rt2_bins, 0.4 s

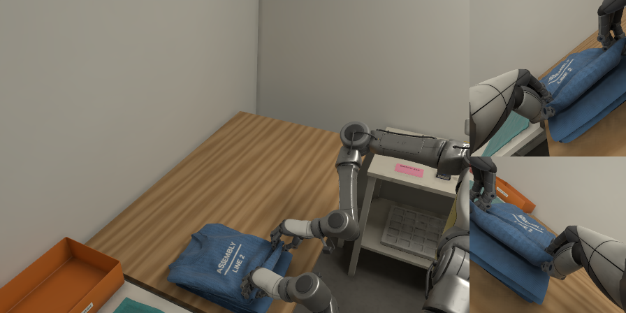R 577 110 91, 38 10 -92, 89 22 39, 4, tips 18 44 133, 24 64 136, 6 64 136, -11 57 132. L 556 311 91, 39 -1 -92, -92 4 -39, 6, tips 17 -40 134, 24 -62 136, 7 -62 136, -12 -59 132. Base. Camera 169 1003 1073, 46 -71 -54, -84 -55 -1

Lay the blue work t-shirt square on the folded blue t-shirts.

0 119 128 121 129 123 128 255 128 128 128 128 128 128 128 128 128 128 128 128 120 127 120 128 123 128 254 128 128 128 128 128 128 128 128 128 128 128 128 128 128 128
